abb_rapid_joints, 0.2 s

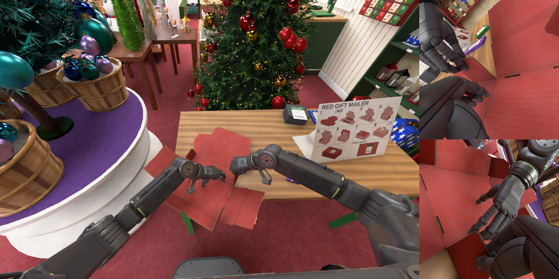R joints 36 48 -61 101 68 -47 -45, 469 -141 71, 21 -6 -98, 15 99 -3, 0, tips 17 34 103, 18 44 106, 4 40 103, -10 38 102, -23 40 92. L joints 24 14 -47 82 56 -56 -46, 452 -38 19, 3 -11 -99, -19 97 -12, 81, tips 14 8 103, 18 -89 104, 3 -91 105, -11 -90 102, -23 -88 86. Torso joints 800. Base. Head -3 49. Camera 132 -5 687, 66 -3 -75, -5 -100 0
T_ROB_R: MoveAbsJ [35.9,47.6,-61.2,101.1,68.4,-47.4,-45.3], vmax, fine, tool0;
T_ROB_R: g_MoveTo 0.0;
T_ROB_R: Set_thumb [17.4,34.4,103.2];
T_ROB_R: Set_index [17.8,43.9,106.0];
T_ROB_R: Set_middle [3.7,39.6,102.8];
T_ROB_R: Set_ring [-10.1,37.6,101.8];
T_ROB_R: Set_little [-23.2,40.2,92.2];
T_ROB_L: MoveAbsJ [24.3,14.2,-47.1,82.0,56.5,-55.8,-46.2], vmax, fine, tool0;
T_ROB_L: g_MoveTo 80.6;
T_ROB_L: Set_thumb [13.7,7.6,102.8];
T_ROB_L: Set_index [18.1,-89.0,103.9];
T_ROB_L: Set_middle [3.1,-90.8,104.9];
T_ROB_L: Set_ring [-10.6,-90.0,102.3];
T_ROB_L: Set_little [-23.3,-87.9,85.7];
Set_torso [799.6];
Set_base [0.0,0.0,0.0];
Set_head [-2.8,48.7];

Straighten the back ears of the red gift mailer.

T_ROB_R: MoveAbsJ [36.6,46.7,-61.2,99.7,68.8,-47.7,-46.0], vmax, fine, tool0;
T_ROB_R: Set_thumb [19.2,71.1,77.0];
T_ROB_R: Set_index [14.7,17.6,90.9];
T_ROB_R: Set_middle [4.3,29.3,96.2];
T_ROB_R: Set_ring [-10.1,37.8,101.9];
T_ROB_R: Set_little [-23.1,41.0,92.2];
T_ROB_L: MoveAbsJ [23.6,14.7,-46.3,82.5,58.6,-54.5,-48.1], vmax, fine, tool0;
T_ROB_L: g_MoveTo 80.5;
T_ROB_L: Set_thumb [14.9,7.0,103.0];
T_ROB_L: Set_index [18.3,-89.4,104.1];
T_ROB_L: Set_middle [3.6,-90.1,104.9];
T_ROB_L: Set_ring [-10.5,-89.9,102.3];
T_ROB_L: Set_little [-23.2,-88.0,85.7];
Set_base [0.0,0.1,0.0];
